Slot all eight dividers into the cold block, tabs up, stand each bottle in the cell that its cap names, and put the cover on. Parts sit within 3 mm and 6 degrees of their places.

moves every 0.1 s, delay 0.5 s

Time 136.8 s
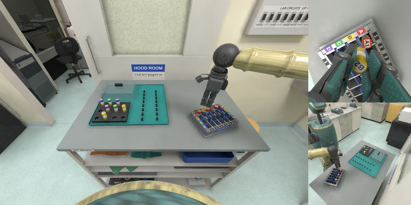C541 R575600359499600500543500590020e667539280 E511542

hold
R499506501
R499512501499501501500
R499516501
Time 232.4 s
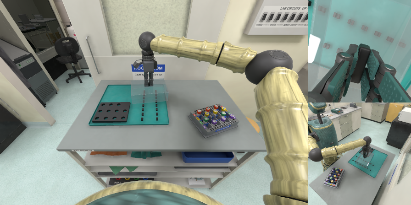C541 R501597400500600501486499599016e607544336 E511542

R549493477499497499500
R549494478499497499500
R550494478499497500500e540506467
R549494478500497500500e539507465
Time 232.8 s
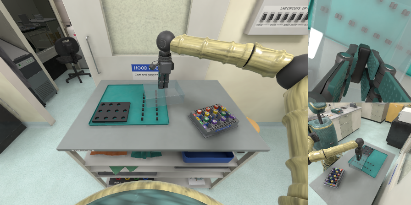C541 R523595390500600501481499598016e627544325 E511542

R549494478500497499500e537505463
R548494478500497499500e534506463
R549495477499497500500
R549497478499497500500
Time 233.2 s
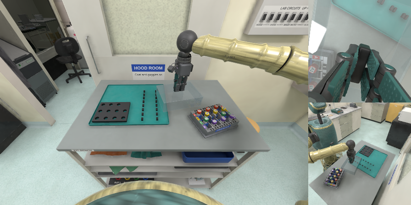C541 R544592380500600500477500597016e645545311 E511542

R547500479500497499500
R542503480500497499500
R533508484
R524512489499499500500e514513479
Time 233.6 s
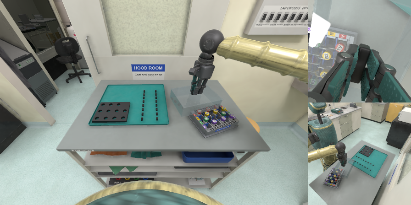C541 R565590370500600501472499596016e661548294 E511542

R513512495
R505508498
R501503499
hold
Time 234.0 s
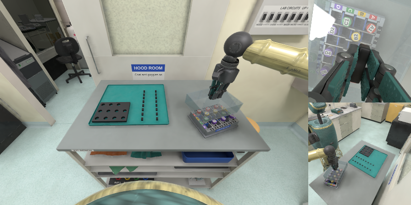C541 R585591361500600501468499595016e672552278 E511542

R499499500
hold
hold
hold
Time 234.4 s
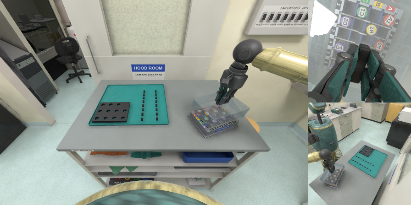C541 R590596359500600500467500594016e674555275 E511542

hold
R498499500
hold
R499498499
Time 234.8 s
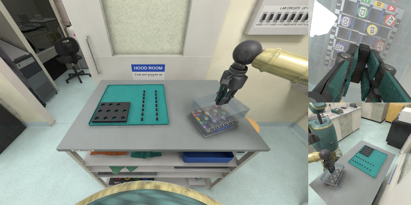C541 R590596359500600500467500594016e674555275 E511542

hold
hold
R500505500
R500511500500499500500
R500515499
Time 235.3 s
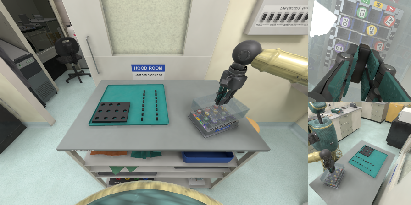C541 R590596359500600500467500594016e674555275 E511542

R499516499
R499516500
R499515500
R499515500
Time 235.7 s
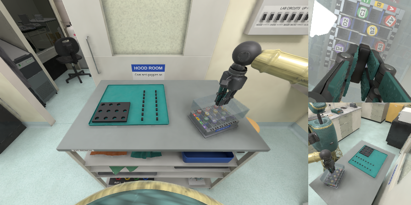C541 R590599359500600500466500594016e674556275 E511542

R499516500
R499513500e501510501
R499508500e501506500
Re501501499
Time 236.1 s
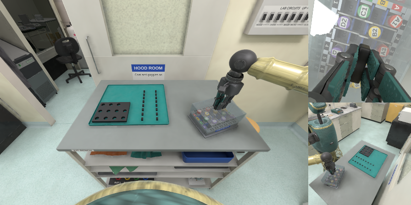C541 R590606359500600500466500594016e675558275 E511542

hold
hold
hold
R500500500500500500524
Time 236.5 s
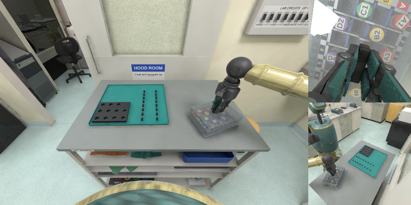C541 R590613359500600500466500594016e675561275 E511542

hold
hold
hold
hold
hold
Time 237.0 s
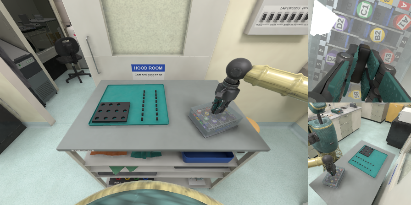C541 R590613359500600500466500594017e675561275 E511542

R499496499
R499489499
R499478500
R499467500
R499459499e497486501
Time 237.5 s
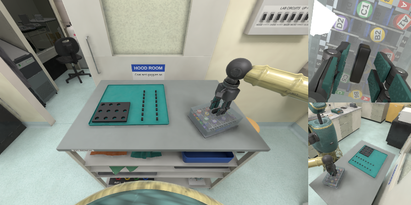C541 R590613359500600500466500594040e675561275 E511542

R498454497e497486501
R496454494
R494459491
R492467488
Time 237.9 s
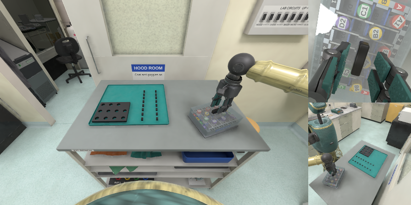C541 R590604359500600500466500594040e675557275 E511542

R491477485
R491487486
R493495490
R496499494
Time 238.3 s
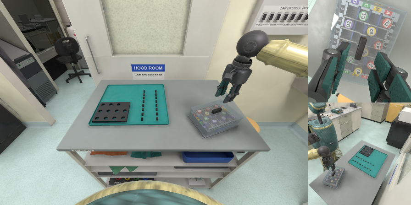C541 R589584356500600500466500594040e673550275 E511542

hold
hold
hold
hold
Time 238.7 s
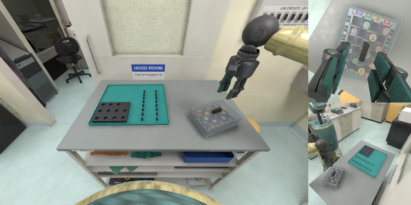C541 R585578351500600500466500594040e673547274 E511542

R499500500
hold
hold
hold
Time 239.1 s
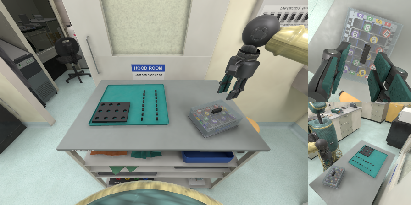C541 R585578350500600500466500594040e673547273 E511542

hold
hold
hold
hold
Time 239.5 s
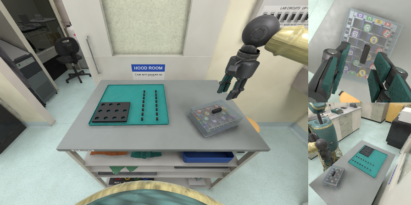C541 R585578350500600500466500594040e673547273 E511542

hold
hold
hold
hold
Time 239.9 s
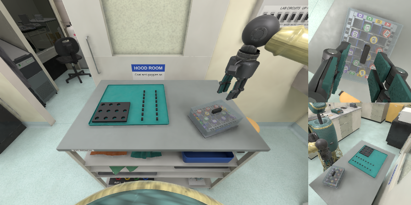C541 R585578350500600500466500594040e673547273 E511542

done
